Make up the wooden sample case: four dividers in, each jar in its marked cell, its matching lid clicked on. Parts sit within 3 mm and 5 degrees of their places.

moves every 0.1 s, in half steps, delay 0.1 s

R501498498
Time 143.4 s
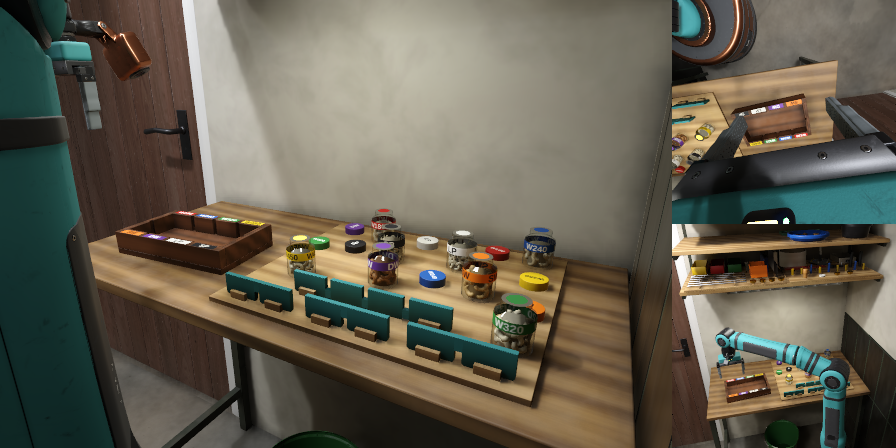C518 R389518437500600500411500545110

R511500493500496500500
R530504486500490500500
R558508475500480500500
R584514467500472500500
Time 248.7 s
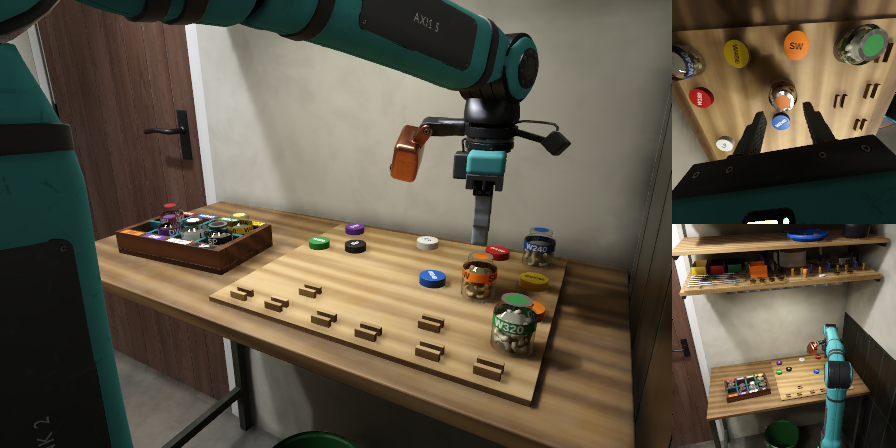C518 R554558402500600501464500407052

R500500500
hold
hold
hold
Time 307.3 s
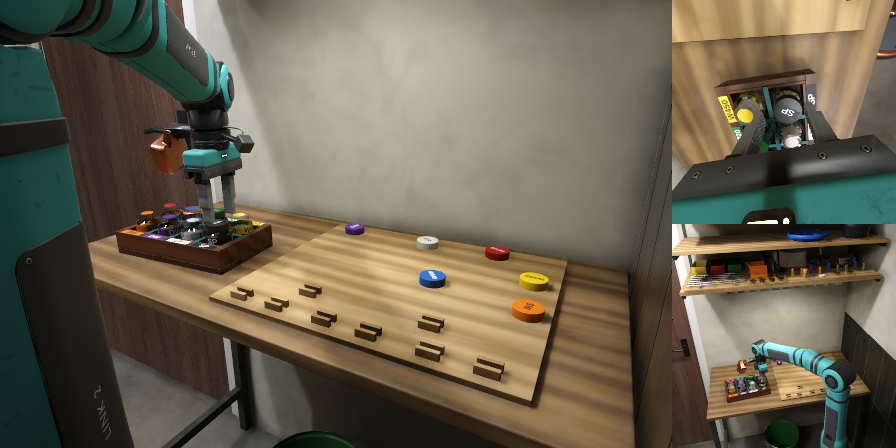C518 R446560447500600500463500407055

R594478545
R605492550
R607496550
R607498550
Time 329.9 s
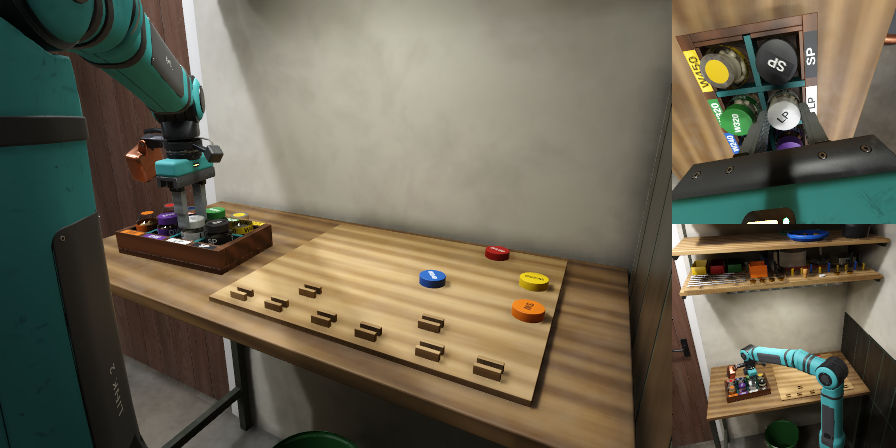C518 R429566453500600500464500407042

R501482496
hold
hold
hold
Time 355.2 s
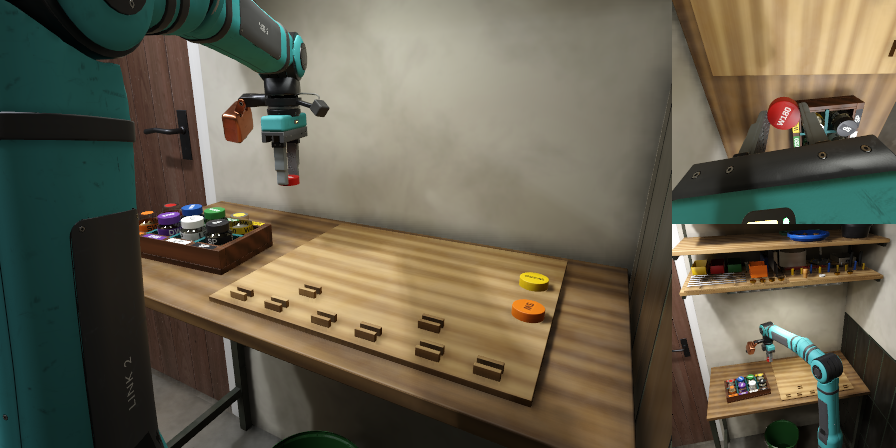C518 R473549466501600499467499405042

R376500531
R376500531500502502500
R376498531500502502500
R375498529500502502500
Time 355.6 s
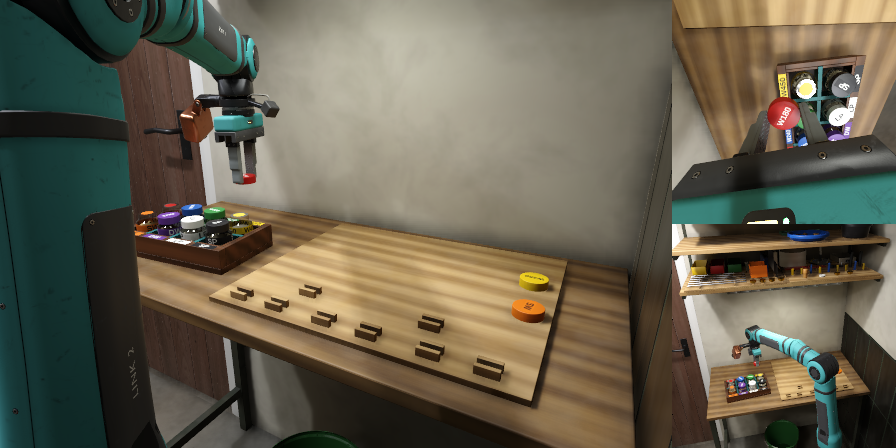C518 R450549472501600500466500406042

R375498529500502502500
R377500529
R380500530500502502500
R393504527
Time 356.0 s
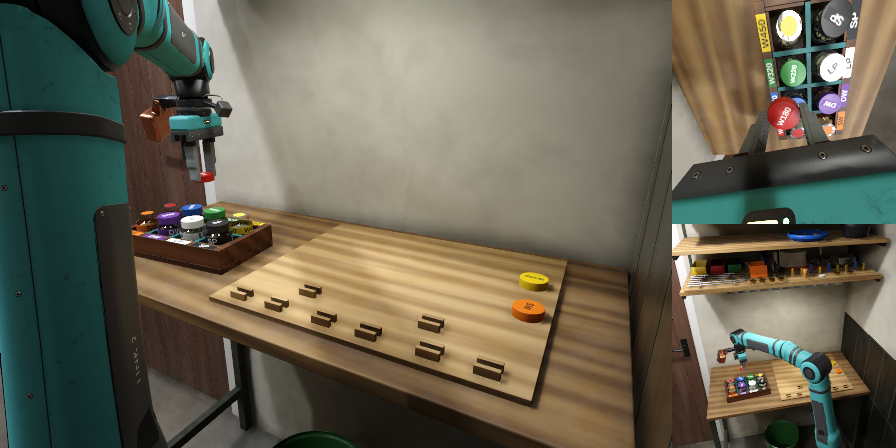C518 R427549477501600499465500406042

R408506521500502502500
R437510514
R461510508
R484506504
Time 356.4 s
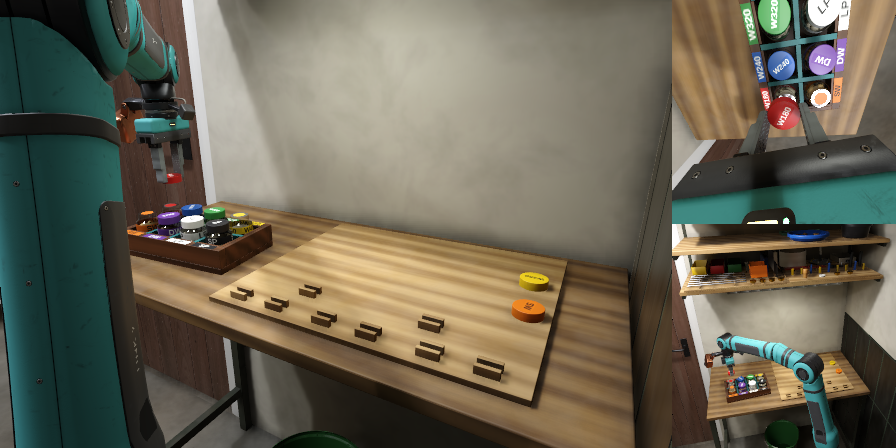C518 R409550482500600499464500407042

hold
hold
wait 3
R503498495
hold
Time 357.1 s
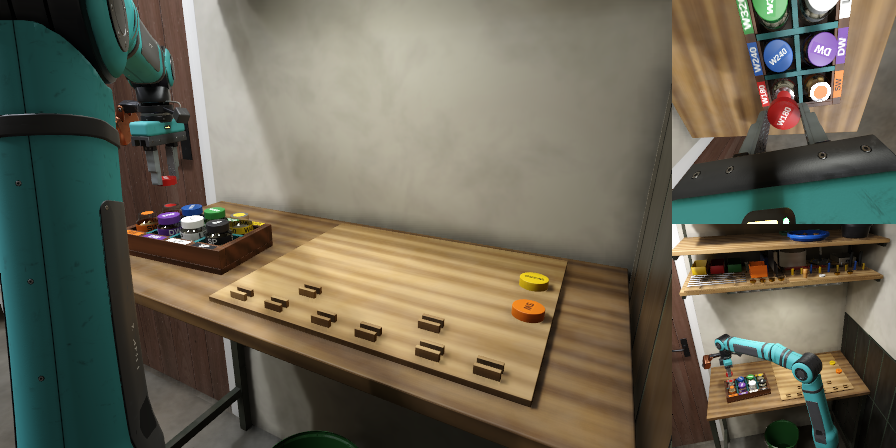C518 R407552482500600500464499407042

hold
hold
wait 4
R501512498
R501528498502502500500
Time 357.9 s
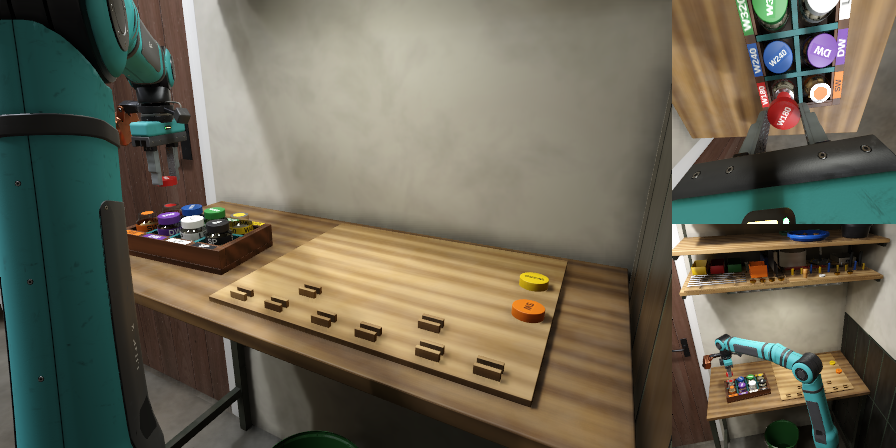C518 R407552482500600500464499407042

R501544498
R501548496
R501540496
R501530496
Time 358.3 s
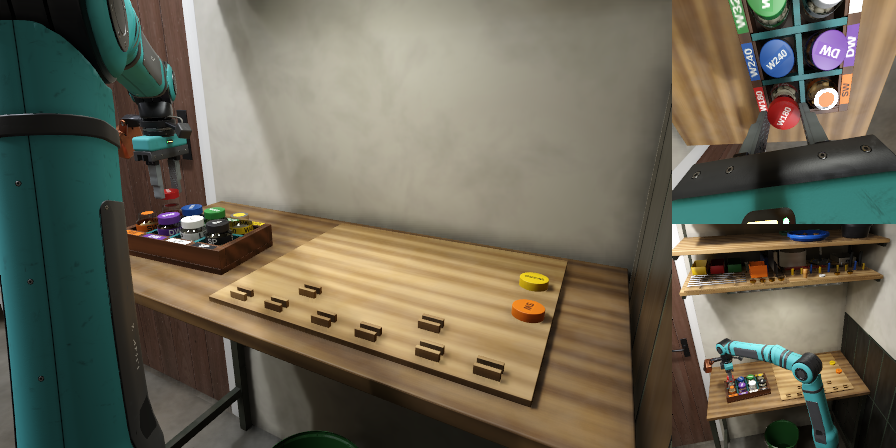C518 R407560482500600500463500407042

R501520498
R501520498
R501520498
R500520498
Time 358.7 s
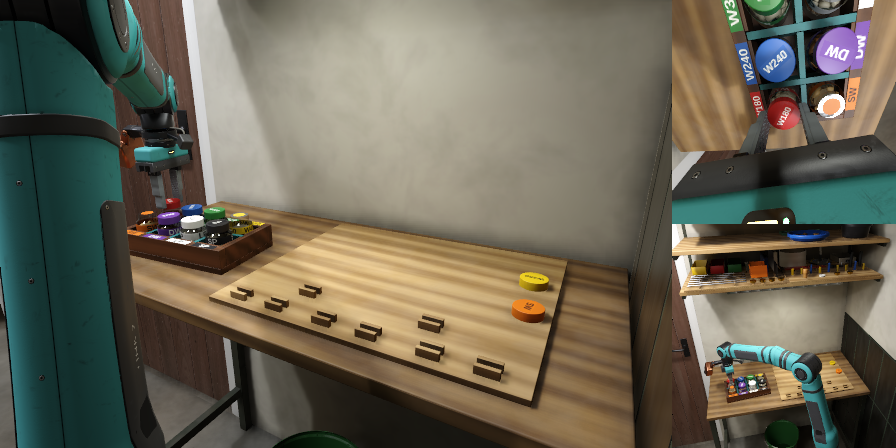C518 R408565482500600500463500407042

R500516498
R501514498
R501514498
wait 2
R501504498
R501492498
R501486498
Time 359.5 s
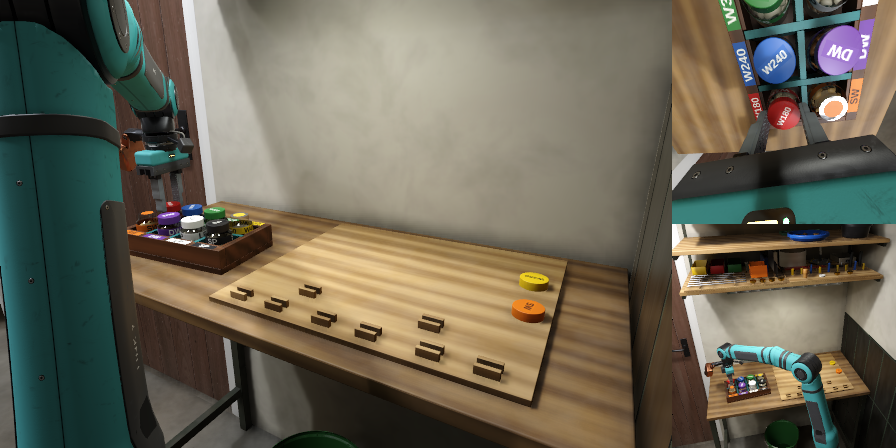C518 R408566482500600500463500407042

R501482498
hold
hold
hold
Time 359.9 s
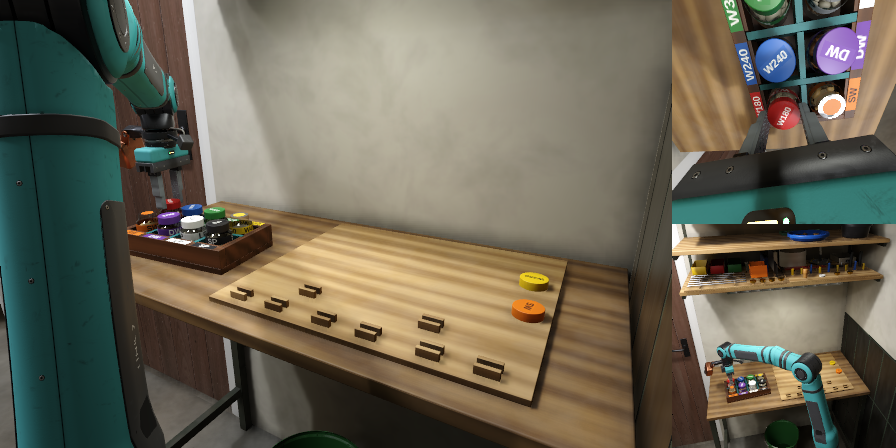C518 R408565482500600500463500407042

R500496498
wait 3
R501502498
R500508498
R500510498
R500508498500500500513
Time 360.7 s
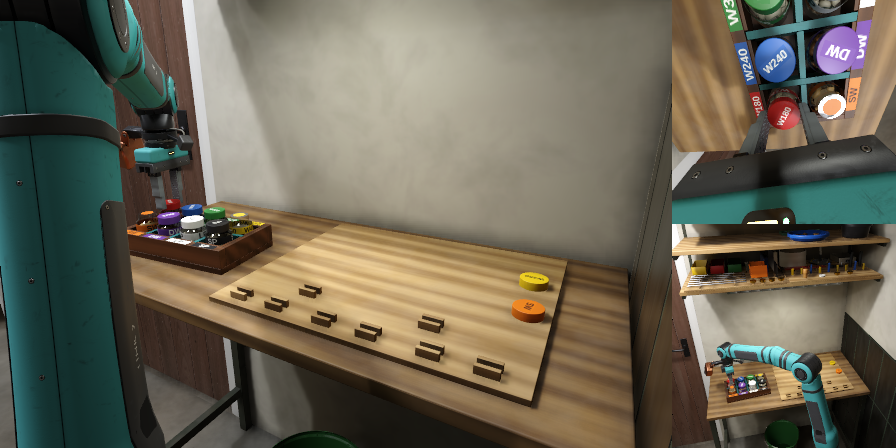C518 R408565482500600500463500407042

hold
hold
hold
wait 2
R501478498
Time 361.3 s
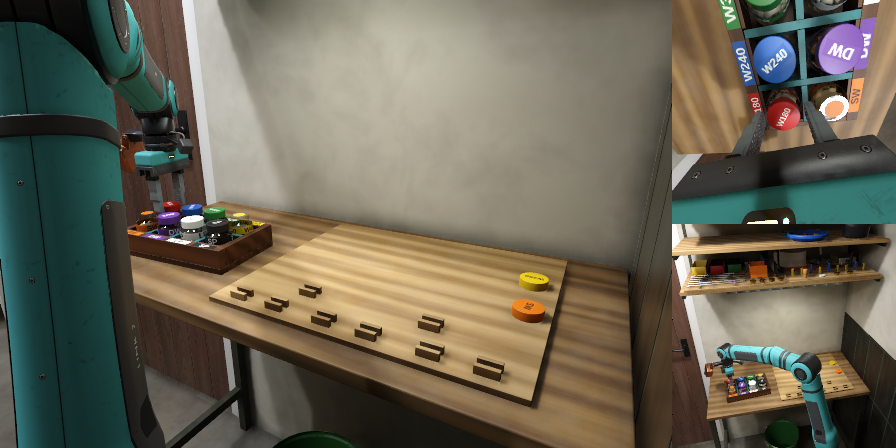C518 R407567482500600500463500407055

R507458494
R530444480
R557446463
R584462448
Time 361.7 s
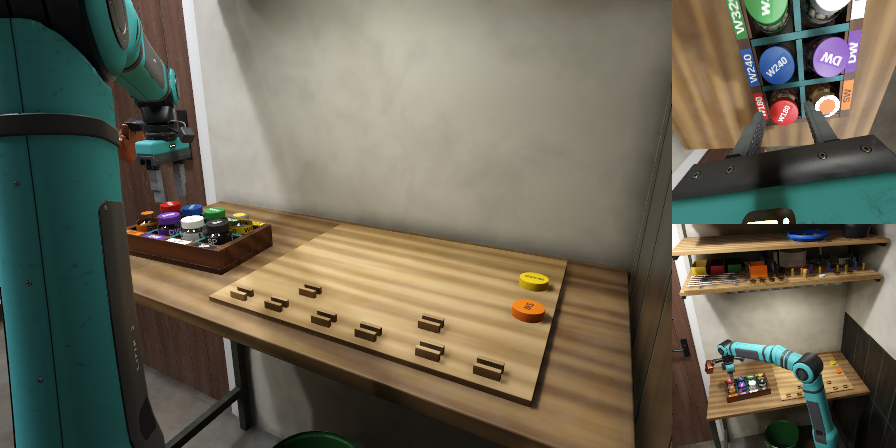C518 R410560480500600500463500407055

R598478440
R605492435
R607496434
R609498434
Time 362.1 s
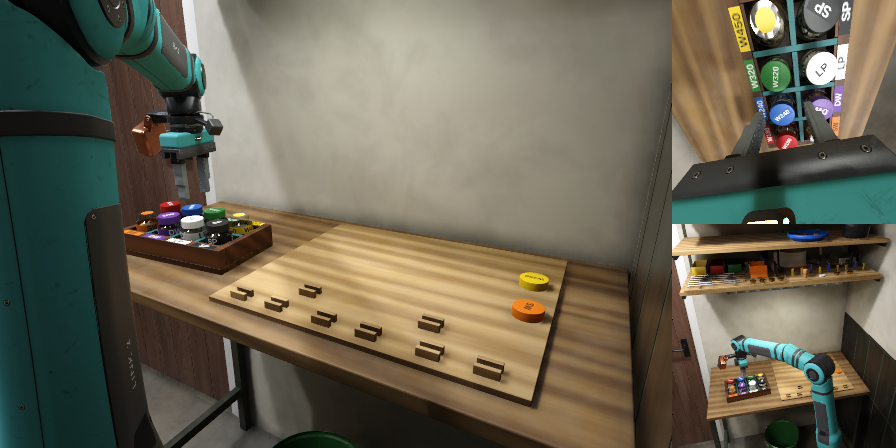C518 R428556470499600500463500407055

R609498434
R609498434
R609498434
R609496434
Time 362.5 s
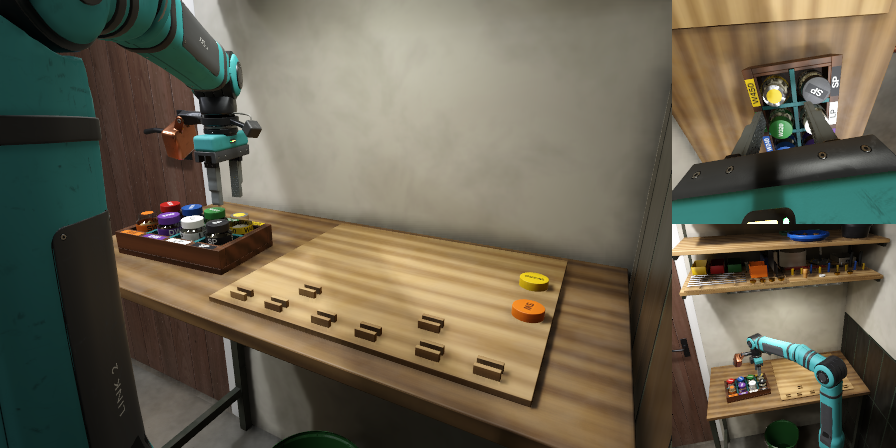C518 R449556458499600500463500407055

R609498434
R609498434
R607498434
R607498434
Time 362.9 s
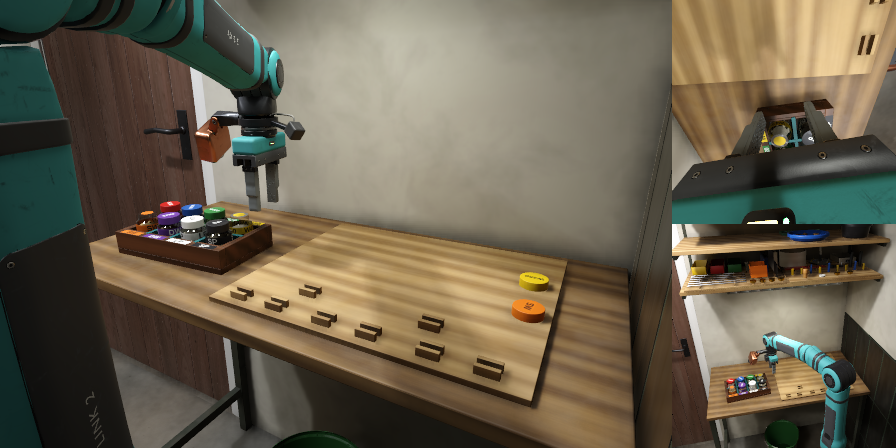C518 R469557446499600500463500407055

R609496434
R610498436
R610498436
R610498436
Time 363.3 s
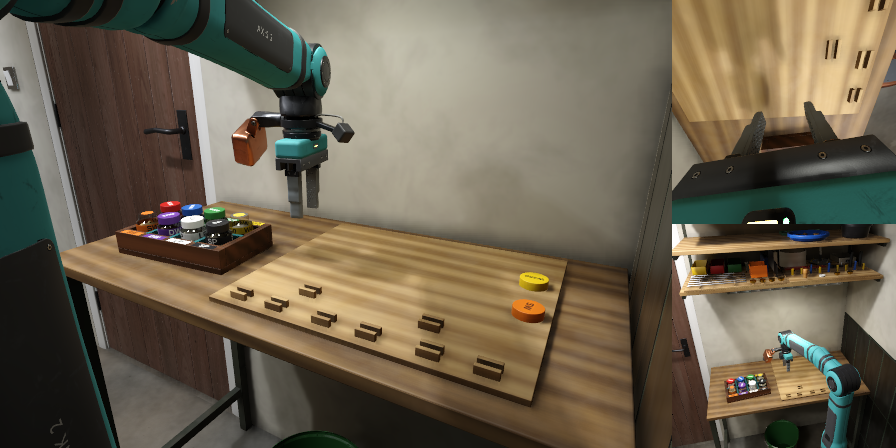C518 R489556434499600501463500407055

R609498434
R609498434
R609498434
R610498436
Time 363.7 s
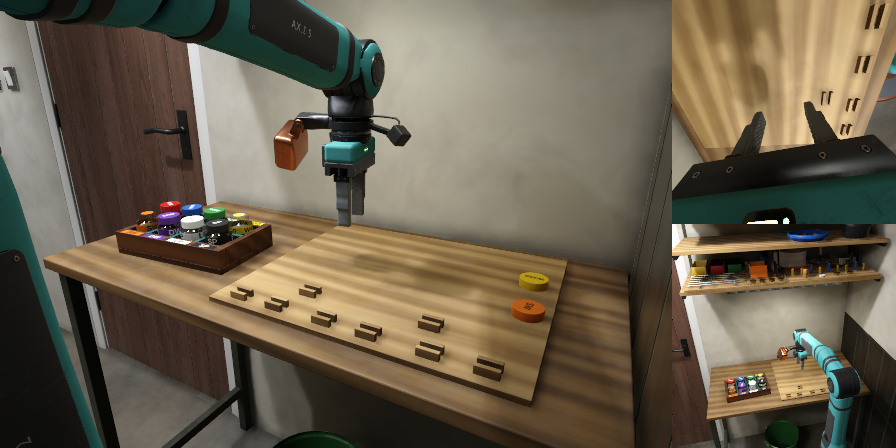C518 R509557422499600501463500407055

R610498436
R610498436
R609496434
R609496434
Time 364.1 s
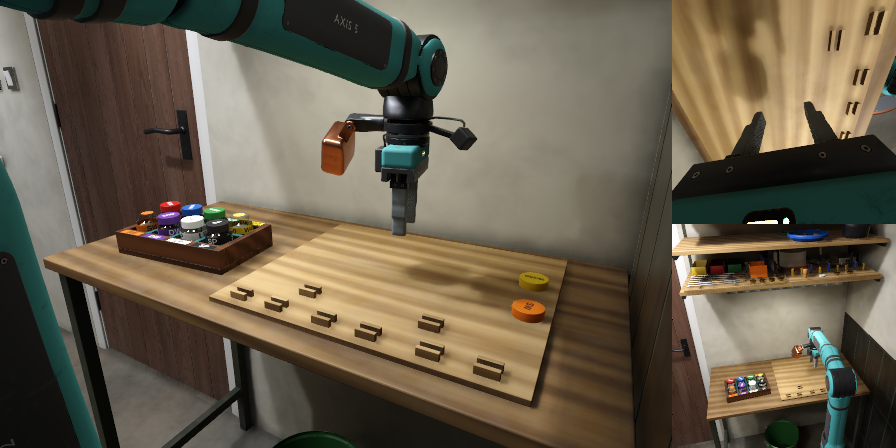C518 R529557410499600501463500407055

R607498434
R608504436
R608512436
R606524438
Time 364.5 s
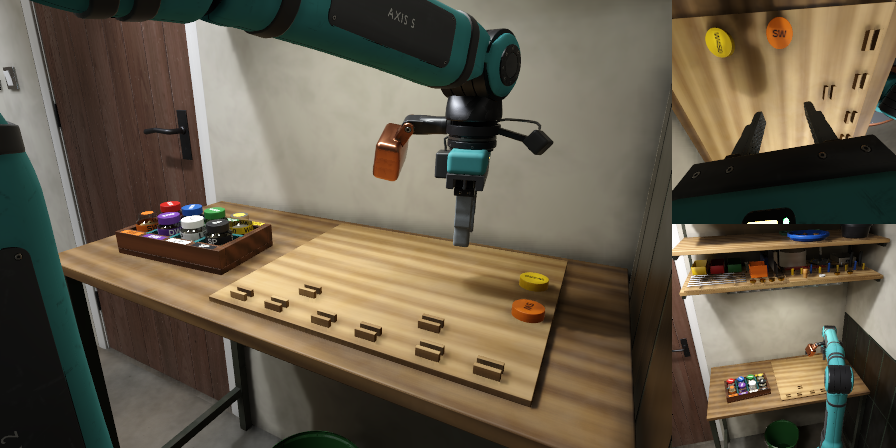C518 R549557398499600501463500407055

R598538440
R575554454
R550562469
R525554485
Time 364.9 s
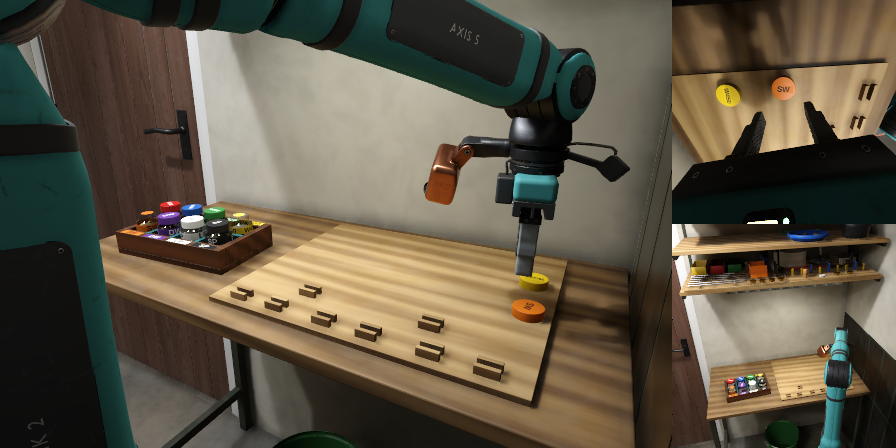C518 R566565388499600501463500407055

R511536493
R501518498
hold
hold
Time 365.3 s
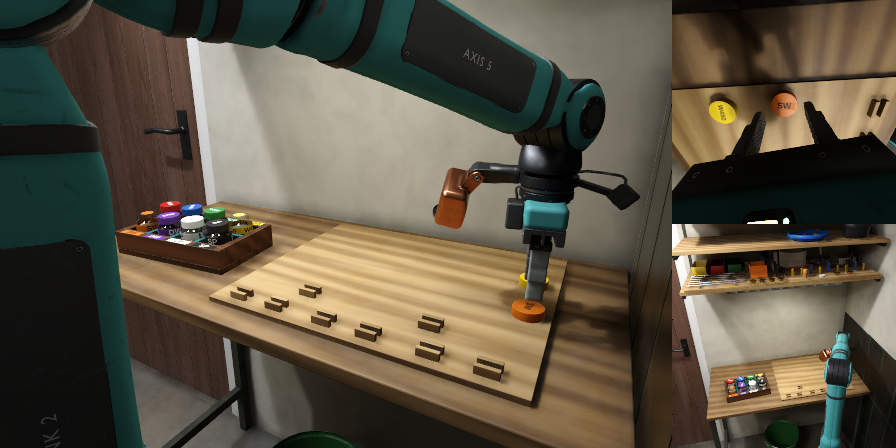C518 R568572387500600500463500407055

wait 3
R496498501
R494498501
hold
hold
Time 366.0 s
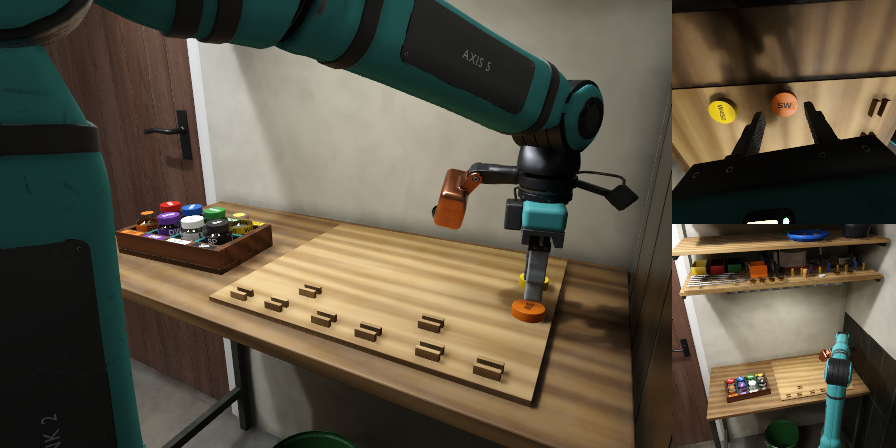C518 R568572387500600500463500407055

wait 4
R498508499500498498500
R496522499
R496536499
R498540499
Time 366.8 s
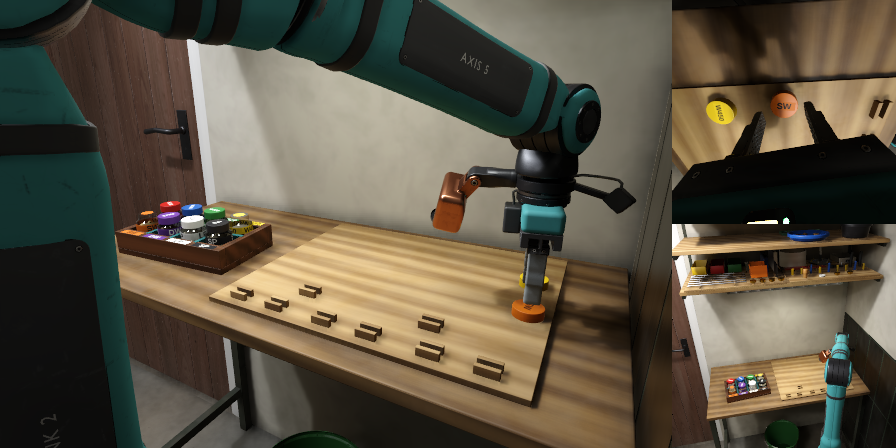C518 R567574387501600500464500407055

R498534499
R498522500
hold
hold
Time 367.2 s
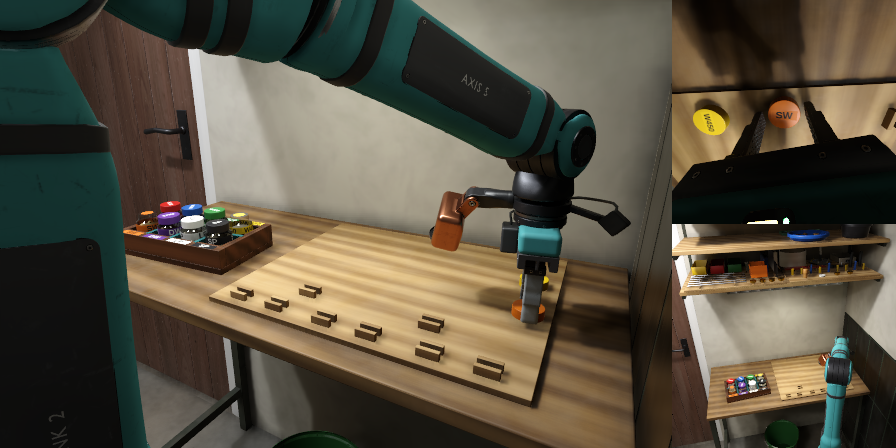C518 R567580387501600500464500407055

hold
R498498499500500500460
R498498499500500500460
R498498499500500500460
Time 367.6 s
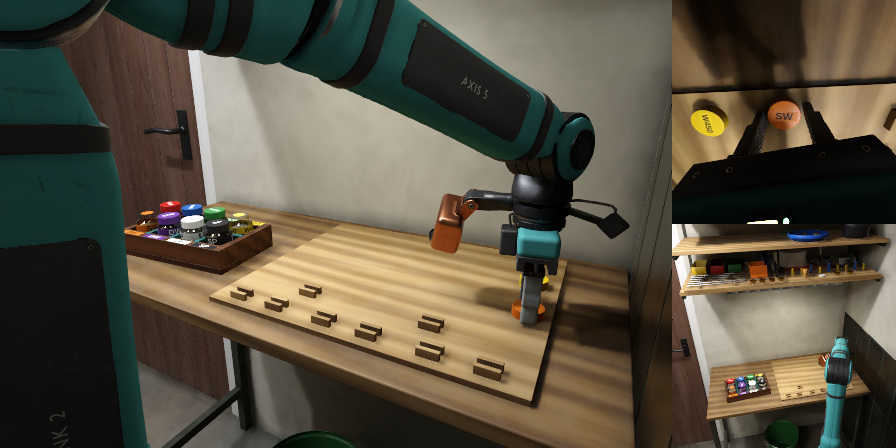C518 R567581387501600500464500407042

R498498499500500500490
R498498499500500500490
R498498499500500500490
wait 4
R498478500
R498454500
R490420502
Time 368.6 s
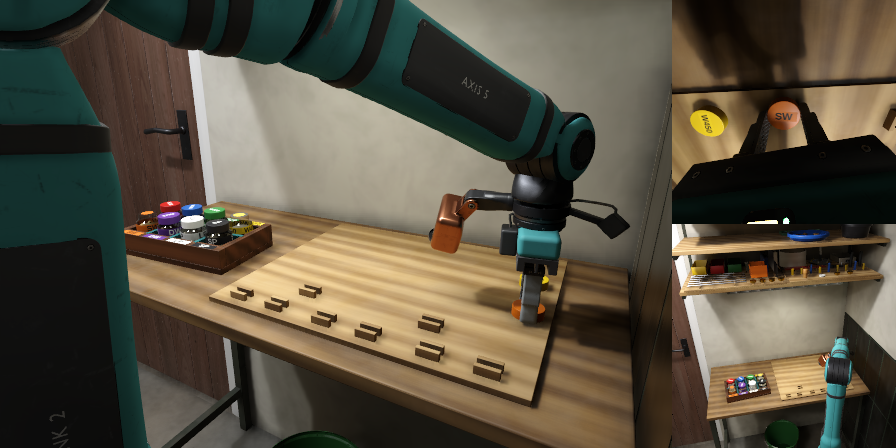C518 R567580387500600500464500407041

R479398507
R459390518
R439398530
R417416539
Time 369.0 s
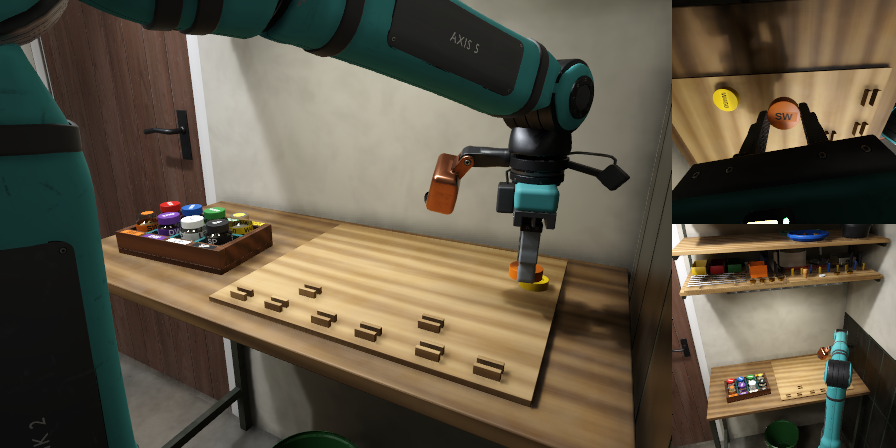C518 R564564389500600500464500407041

R402436545
R391456550
R387472553
R384486556
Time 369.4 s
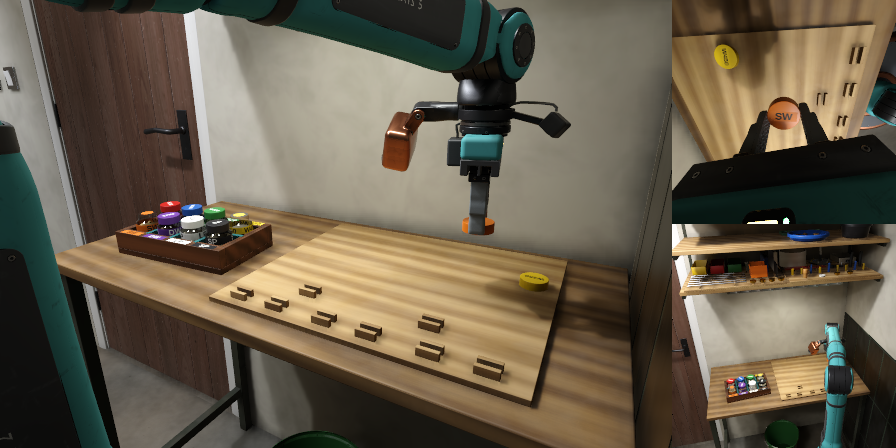C518 R547551397501600499464500407041

R384494556
R384498554
R384500554
R382498554
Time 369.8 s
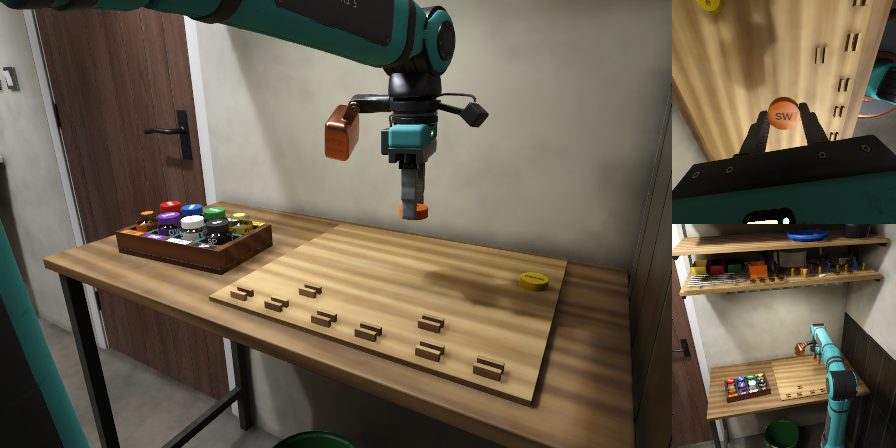C518 R526549407501600499464500407041

R382500556
R384500556
R384502556
R384500556
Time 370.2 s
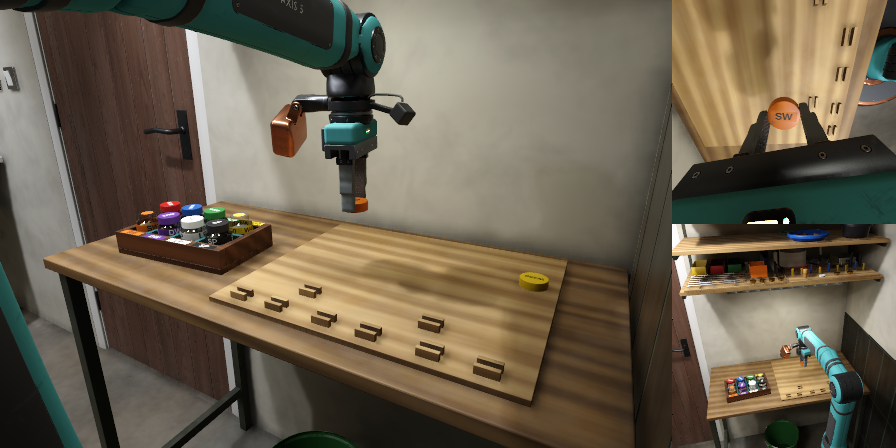C518 R505549417501600499464500407041

R382500556
R382500556
R384500556
R384500556
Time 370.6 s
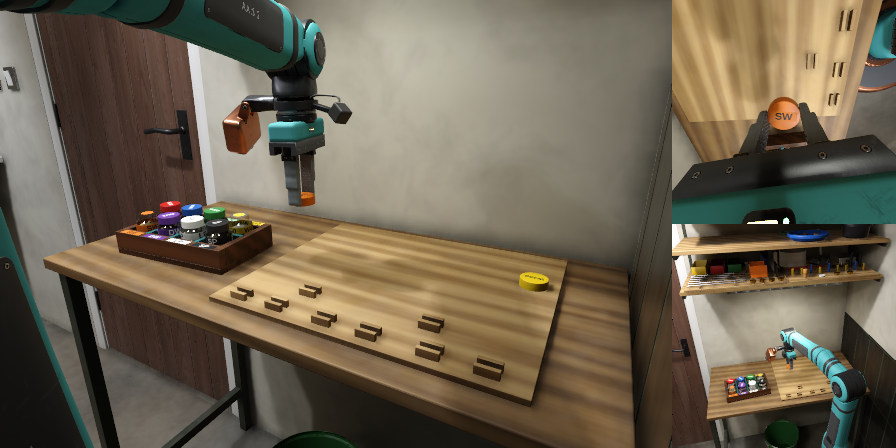C518 R483549428501600499464500407041

R384500556
R382500556
R384500556
R384500556
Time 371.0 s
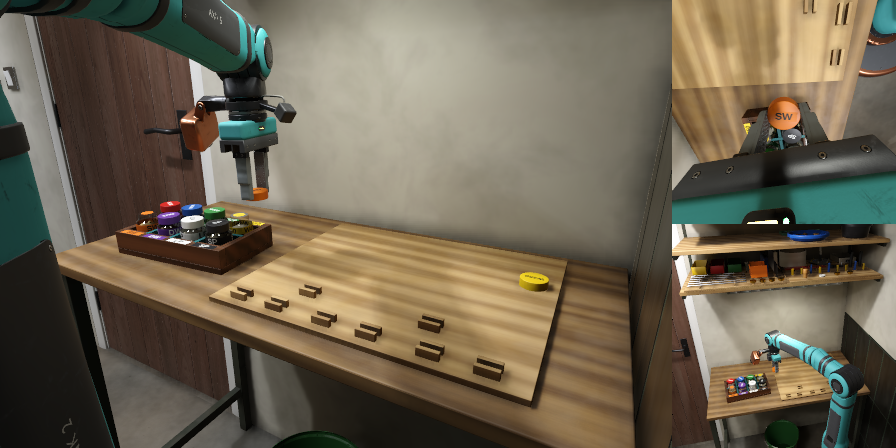C518 R462549438501600499464500407041

R384502556
R384500556
R384500556
R384500556
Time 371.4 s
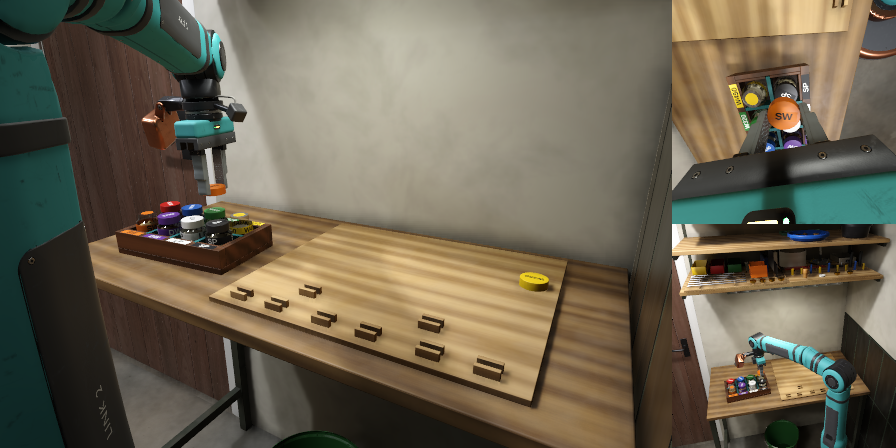C518 R440549449501600499464500407041

R384500556
R384500556
R387500553
R399504548
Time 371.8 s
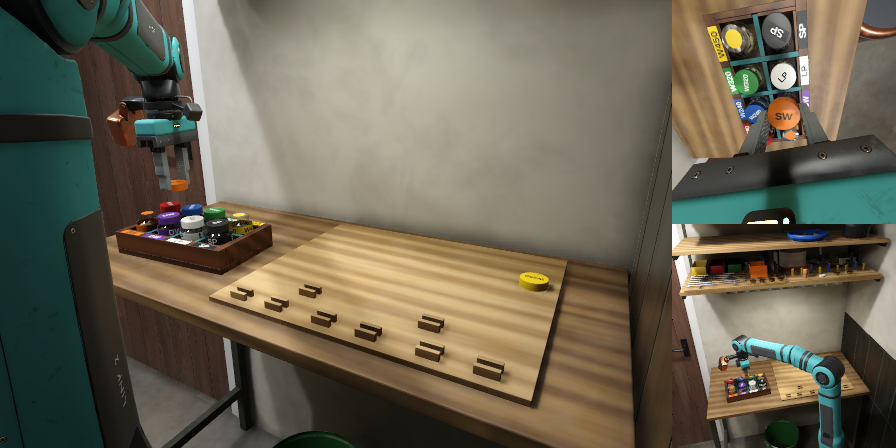C518 R419549459501600499464500407041

R415508540
R441512527
R465512517
R485508506
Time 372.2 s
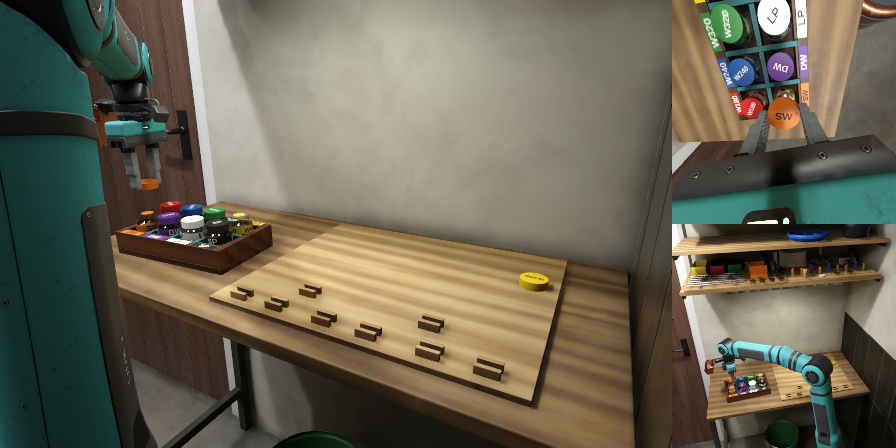C518 R402550467501600500464500407041

R494502501
hold
hold
hold
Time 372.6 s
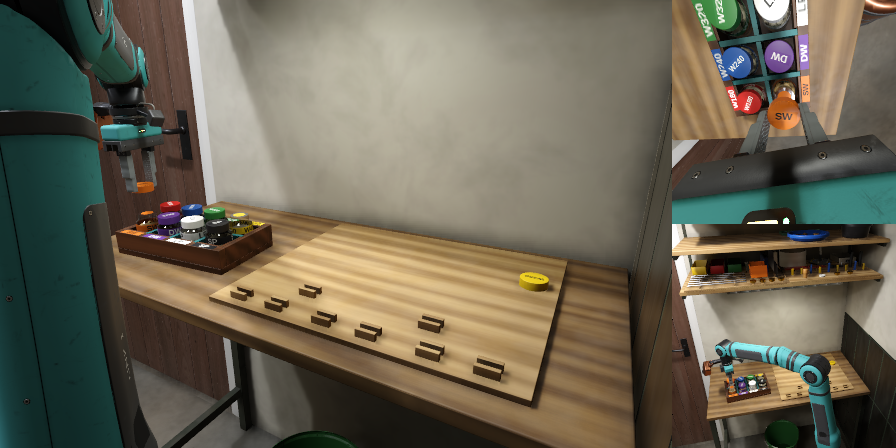C518 R400552468500600500464500407041

hold
hold
R503496495
R505496495
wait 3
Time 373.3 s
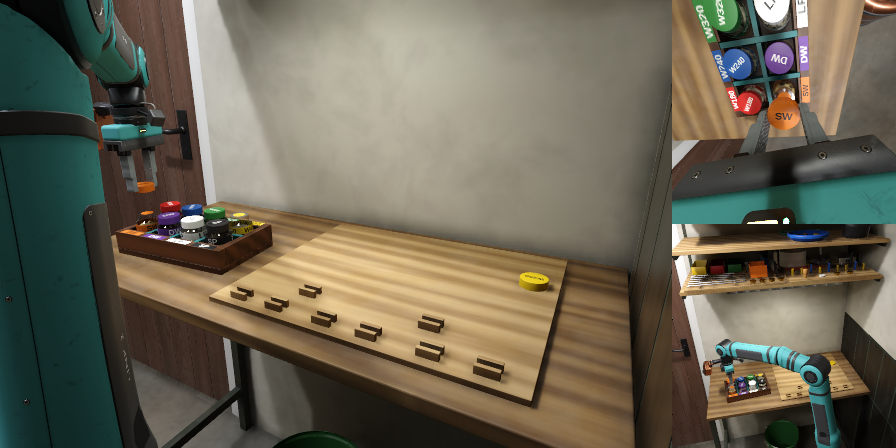C518 R401552468500600500464500407041

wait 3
R500512498
R499528496
R499544496
R501550496
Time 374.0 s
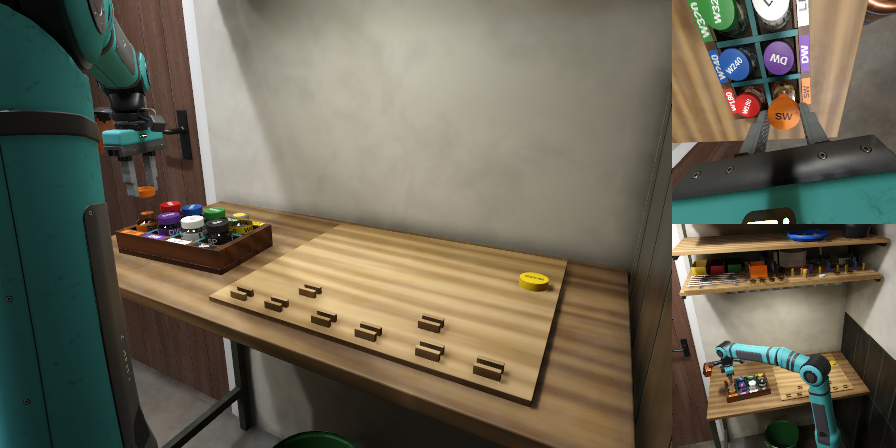C518 R400555468500600500464500407041

R501542498
R501530498
R501520498
R501520498
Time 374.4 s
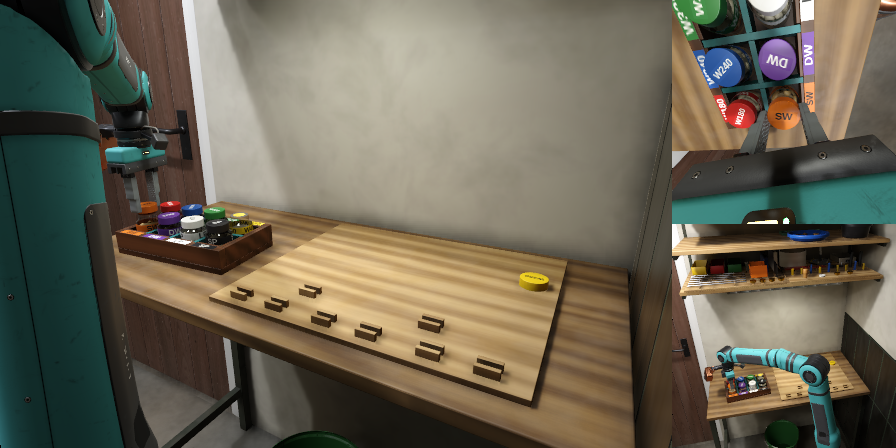C518 R400563468500600500464500407041

R501522498
R500520498
R500516498
R500514498
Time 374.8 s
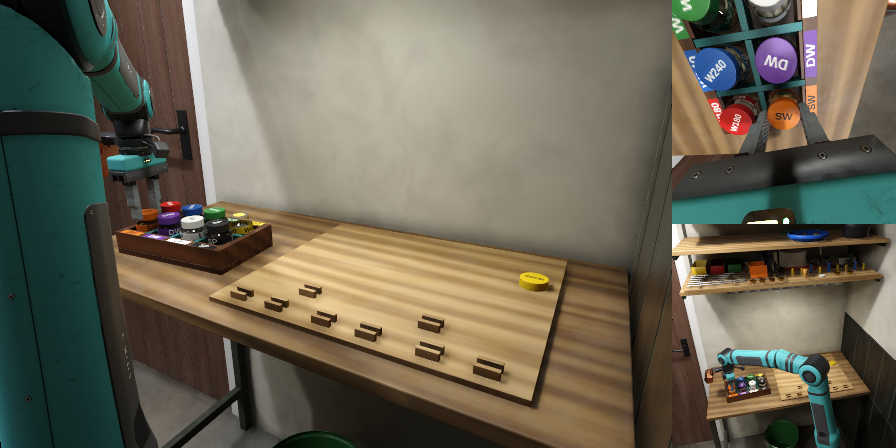C518 R400566468500600500464500407041

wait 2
R501504498
R501492498
R501486498
R501482498
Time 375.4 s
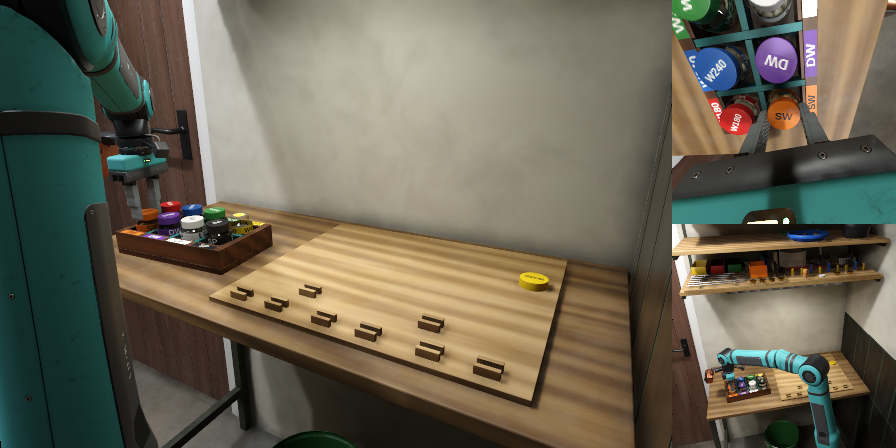C518 R400566468500600500464500407041

hold
hold
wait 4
R499502496
R499508496
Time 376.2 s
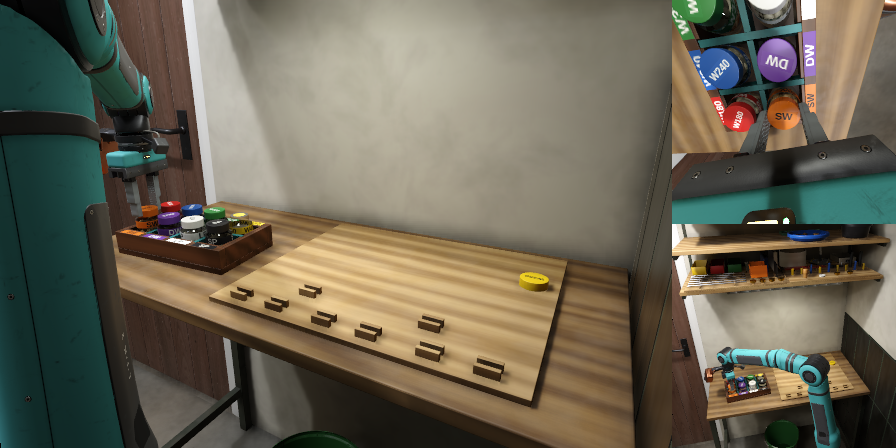C518 R401565468500600500464500407041

R499510496
R500508498500502500514
hold
hold
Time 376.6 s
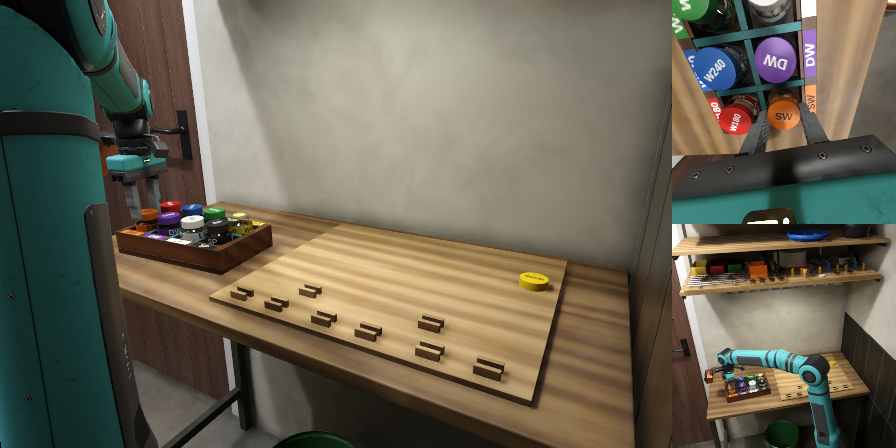C518 R400566468500600500464500407043

hold
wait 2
R501478498
R507458496
R532444488
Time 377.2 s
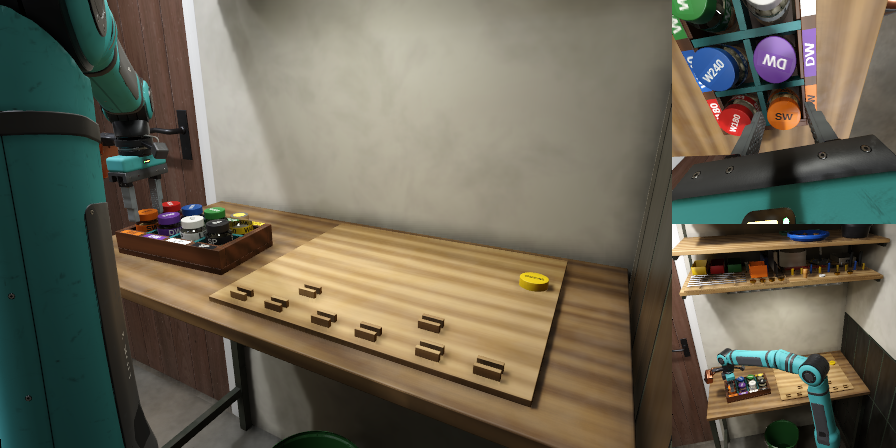C518 R400566468501600500463500407055

R562446476
R595462466
R612480462
R620492460
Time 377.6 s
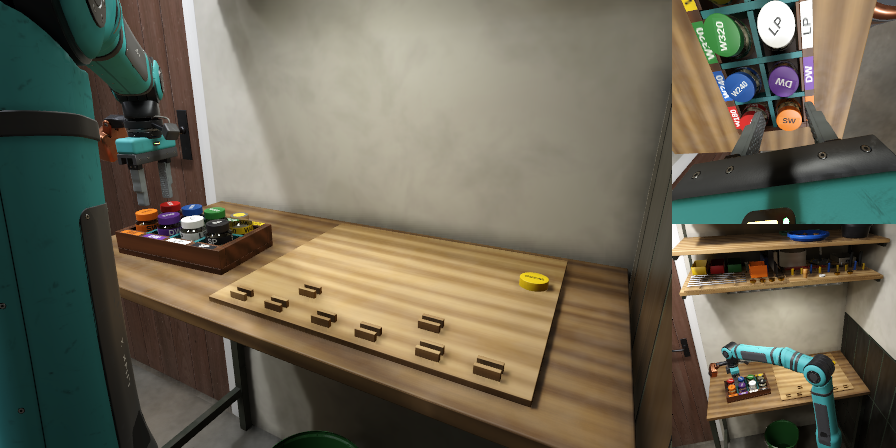C518 R410557465500600500463500407055

R619496458
R619496458
R621498457
R622498459
